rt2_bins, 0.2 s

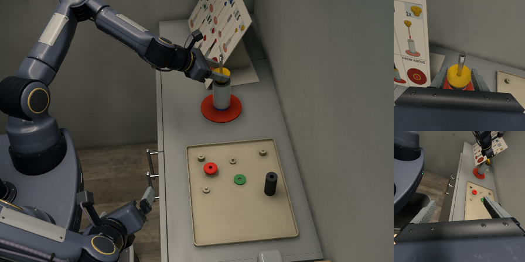R 347 -192 272, 16 81 -57, 89 13 43, 110. L 625 321 165, 80 17 -58, 21 -98 0, 54. Base. Camera 478 -696 1074, 4 65 -76, 99 -11 -4

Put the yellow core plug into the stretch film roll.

0 128 128 128 128 128 128 0 128 128 115 128 128 128 160 128 128 128
